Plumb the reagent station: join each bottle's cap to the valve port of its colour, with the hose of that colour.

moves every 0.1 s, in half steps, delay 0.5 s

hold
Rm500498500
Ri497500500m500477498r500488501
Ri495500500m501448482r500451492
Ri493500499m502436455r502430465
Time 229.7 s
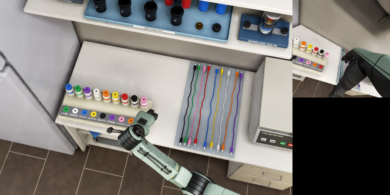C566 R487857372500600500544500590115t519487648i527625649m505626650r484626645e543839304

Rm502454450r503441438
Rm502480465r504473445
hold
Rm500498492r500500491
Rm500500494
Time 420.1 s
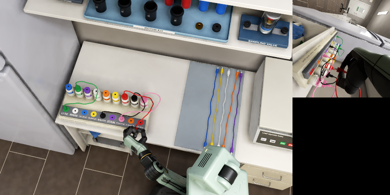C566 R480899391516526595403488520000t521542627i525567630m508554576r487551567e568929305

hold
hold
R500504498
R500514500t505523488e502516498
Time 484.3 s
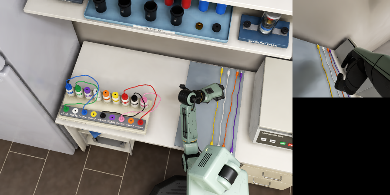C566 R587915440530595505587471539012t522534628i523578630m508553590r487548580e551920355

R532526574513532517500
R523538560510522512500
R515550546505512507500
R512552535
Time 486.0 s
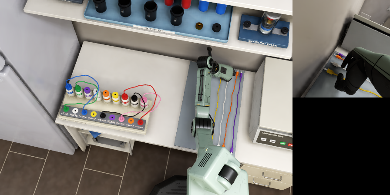C566 R603934481506597524598500478012t522534628i523578630m508553590r487548580e561897386

R498518510
R491514506
R487512504
R487512502
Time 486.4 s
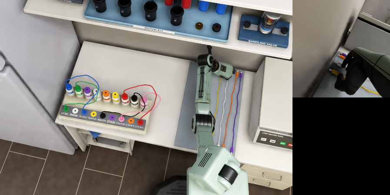C566 R604938486505597524598500478012t522534628i523578630m508553590r487548580e562892390

R489516502
R494518501
hold
hold
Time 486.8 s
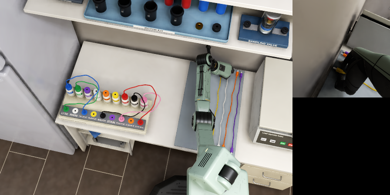C566 R602940488506597525597500478012t522534628i523578630m508553590r487548580e561890391

hold
Rt500500501
hold
R500500500500502500500
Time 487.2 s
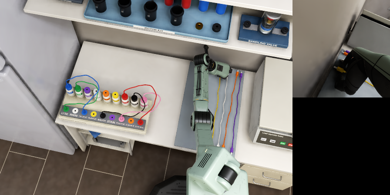C566 R601942488506597525598499478012t522534628i523578630m508553590r487548580e560890391

Rt500503500i500496500
Rt500505500i501495500
hold
Ri501495500
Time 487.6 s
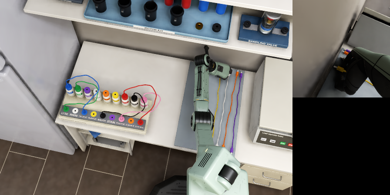C566 R601943488505597525598500478012t522534629i523578630m508553590r487548580e560890391

Ri500495500
Rt500501500i500495500
Rt500498500i500500499
Rt501509495i502491494m500500498r500500498
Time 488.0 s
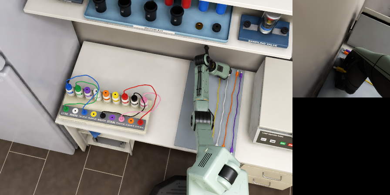C566 R601943488506597525597500477006t522538629i524574630m508553590r487548580e560890392

Rt502519490i504482489m500499496r500500496
Rt503524486i505478486
R500500500i504480487m500500496r500500496
Rt504525486i505478487m500500496r500500497
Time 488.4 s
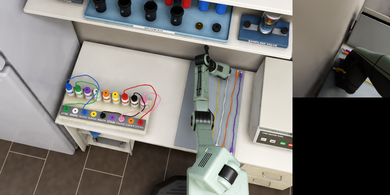C566 R601943488506597525597500477004t522539629i524570631m508553590r487548580e560890392

Rm500500496r500500497
Rm500500496r500501497
Ri505478485m500500496r500501497
hold
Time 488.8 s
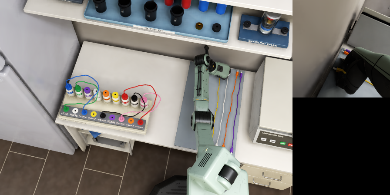C566 R601943488506597525597500477000t523541627i525568629m508552585r487548575e560890392

Rm500500497r500501497
hold
R500494500m500501498r500501498
R500480500
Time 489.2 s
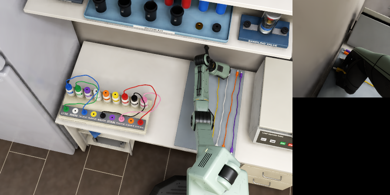C566 R601943488506597525597500477000t523541628i525568630m508552580r487549571e560890392

R500468500m500502499r500501499
R500464500
R500474500
R500488500
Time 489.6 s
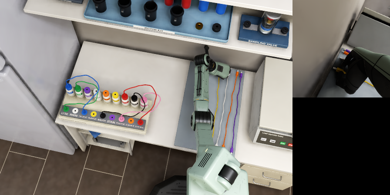C566 R601942488506597525597500477000t523541628i525568630m508553577r487550568e560890392

hold
hold
R500498498
R498484491
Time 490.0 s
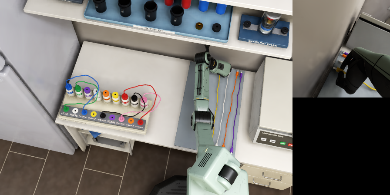C566 R601936488506597525597500477000t523541628i525568630m508554576r487551567e560890392

R493470482500498500500
R486458467498494498500
R481454451497488495500
R478456445495482493500
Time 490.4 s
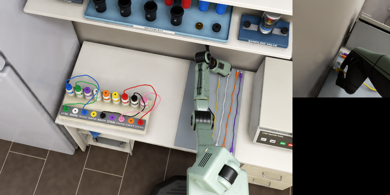C566 R601935488506597525597500477000t523541628i525568630m508554576r487551567e560890392

R475468438492474488500
R473478431491468486500
R467484420485462483500
R461486409478456477500
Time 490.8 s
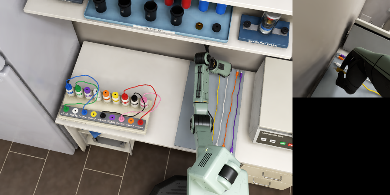C566 R598927481506597524598498482000t523541628i525568630m508554576r487551567e559896386

R460486402470452474500
R458488404467452473500
R459490406465452473500
R459490408465454471500
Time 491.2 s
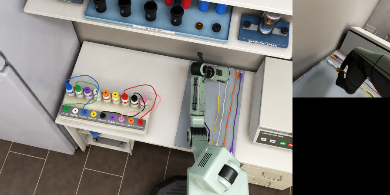C566 R592921466511597520599488506000t523541628i525568630m508554576r487551567e555909372

R461490409463456470500
R460492411461456470500
R460492413461456472500
R462492415461456470500
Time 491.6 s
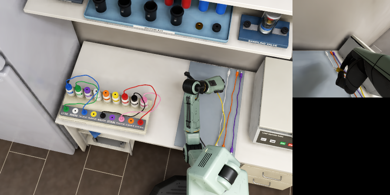C566 R584917444527596504586474544000t523542628i525568630m508554576r487551567e551920355

R463494417461458470500
R464496422461458470500
R462496423463458468500
R458496424467456469500
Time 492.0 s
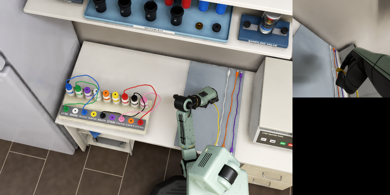C566 R577915424548587492559474576000t523542628i525568630m508554576r487551567e548926338

R450500433475458473500
R440502443484462477500
R434504452490464480500
R431506458493464482500
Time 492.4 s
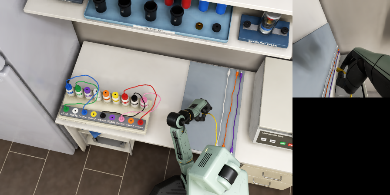C566 R570912406570570490526487596000t523542628i525568630m508554576r487551567e549929322

R430506462499464485500
R430506464501464486500
R432506464501466484500
R432508464503466484500
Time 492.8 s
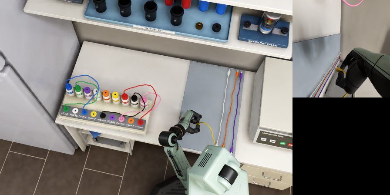C566 R558912394583555506495498600000t523542628i525568630m508554576r487551567e556930308

R432508464503464486500
R432506464503464486500
R430506464507466485500
R428508461509466485500
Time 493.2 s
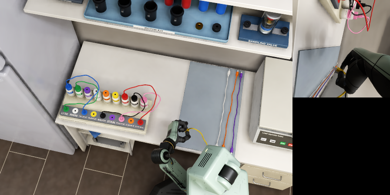C566 R543912386585545529468499595000t524542628i525568630m508554576r487551567e566929303

R424508461509466485500
R417508457511466486500
R409510454515466487500
R401506456517470487500
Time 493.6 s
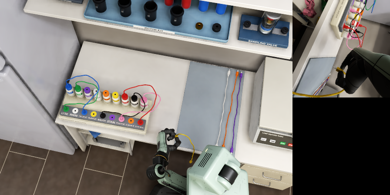C566 R528913379578534553444501583000t524542628i525568630m508554576r487551567e575928305

R394496461514472489500
R390480478509476494500
R388462500502482500500
R391448517497484504500t501524485i505477484
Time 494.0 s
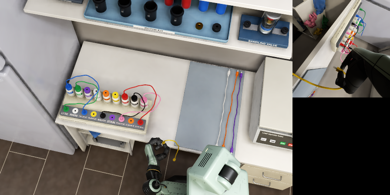C566 R510913371565520574425501566000t524542628i525568630m508554576r487551567e576928311

R391440526493484505500
R392436530491486504500
R392432532493486505500
R394434532493484505500
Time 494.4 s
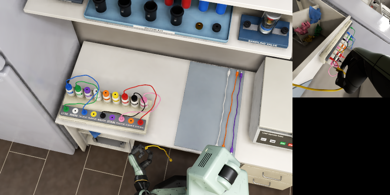C566 R486909366552511584415500553000t524542628i525568630m508554576r487551567e561930311

R396434533493484505500
R408442543493486505500
R429456560495490503500
R459474584497492504500
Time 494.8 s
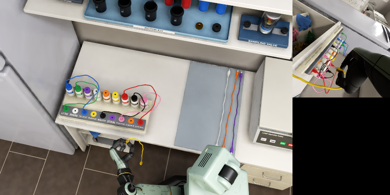C566 R463895373544517588411500545000t523542628i525568631m508554576r487551567e536928310

R487492606
R506504613
R513510611
R515512603
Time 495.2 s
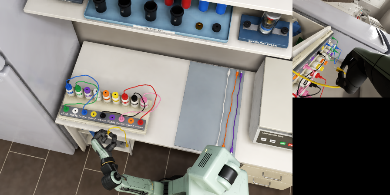C566 R443884382536523590407500537000t523542628i525568631m508554576r487551567e515922314

R516514595
R515514591
R515514591
R516514587
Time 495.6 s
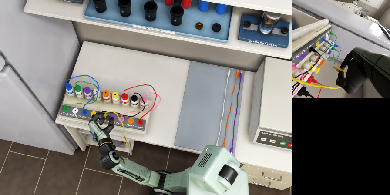C566 R443884405535524591407499536000t523542628i525568631m508554576r487551567e514921323

R515516580i505476482
R512512565500498500500
R507508546
R503504525t504526485i506474482
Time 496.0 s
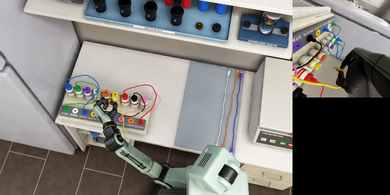C566 R447887425535524591407499536000t523542628i525568631m508554576r487551567e516920331

hold
hold
hold
hold
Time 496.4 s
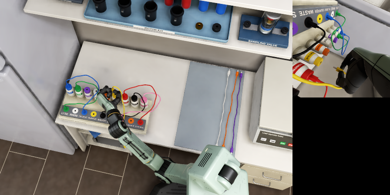C566 R449889440534524591406499535000t523542628i525568631m508554576r487551567e517919337

hold
R500512500498500498500
R500526500497500495500
R500538498497500493500
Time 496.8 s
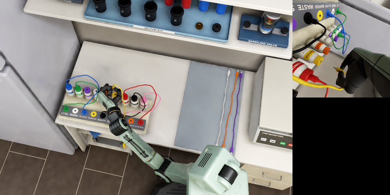C566 R449889441534524591406499535000t523542629i524568631m508554576r487551567e517919337

R500542498497500495500t503525485i505476483m500500499
R500538500t503521488i505479486m500500498r500501499
R502530500t502517491i504483489m500501497r500501498
R502520500t502513494i503486492
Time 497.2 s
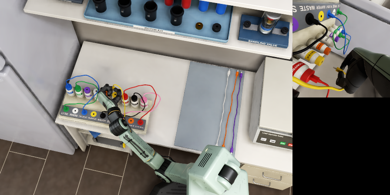C566 R449892441534524591406501535000t523542629i524568631m508554576r487551567e517919337

R500512500i503487492m500499500
R500510500m500499502r500500501
R500512500t502515492i498486491
R500512500t504517490i500484489
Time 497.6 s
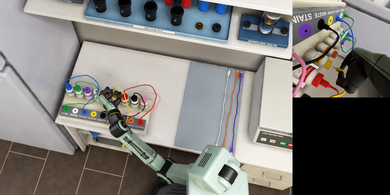C566 R450900440535525590406504535000t522542629i524568631m508555574r487552566e520921335

R500512500t505520489i502481488
Rt506522487i503479486
R498510502t507525485i504477484
R498510502t508527483i506475481
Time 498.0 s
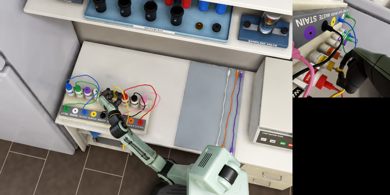C566 R450902440535525590406503535000t520542629i527567632m508554575r487552566e520921335

hold
hold
R500506500t509526484
R500504502
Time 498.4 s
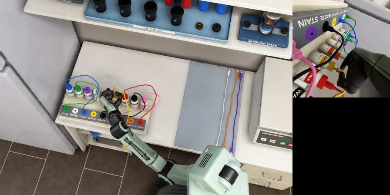C566 R450902440535525590406503535000t519542628i525568632m508554575r487552567e521921335

R500498502
R500494500
R500492500
R500492500t507523487i505477484
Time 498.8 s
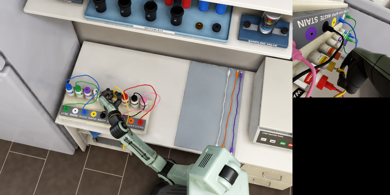C566 R450903440535525590406504535000t519542628i524568632m508554575r487552567e520921335

R500494500t506519490i504481487m500501498r500501499
Rt505515492i503485490r499501498
Rt505513494i503487492m500500499r500500499
Ri502487492m500499501r500499500
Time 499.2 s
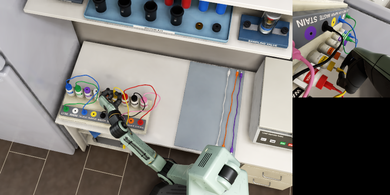C566 R449902440535525590406504535000t521542628i524568632m508554575r487552567e520921335

hold
hold
hold
hold
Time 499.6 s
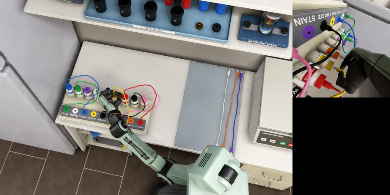C566 R449901440535525590406504535000t523542629i527567632m508555573r486553566e520921335

hold
hold
hold
R500502498505500497500
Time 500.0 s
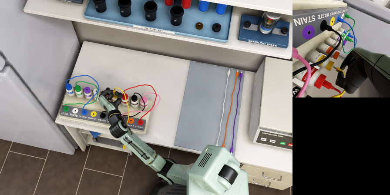C566 R449901440535525590406504535000t523541629i524567631m508554575r486552566e520921335

R501504496509498496500
R500508498
R502510500502500498500
R502510500
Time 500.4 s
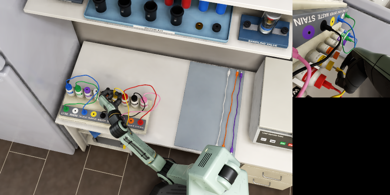C566 R449901440535525590406504535000t524541629i524567631m508554575r486552566e520921335

R500510500
R500508500500500500500t501516491i503485491m500500501r500500501
Rt502519489i504483489
Rt502521488i504480487
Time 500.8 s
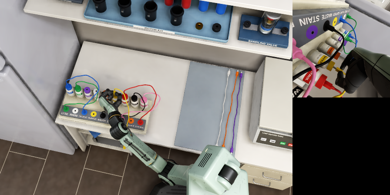C566 R450902440535520592406504535000t524541629i524567631m508554575r486552566e521922334

Rt503523486i504478485
Rt504526484i506476483
Rt504527483i506475482
R502508502500500500500
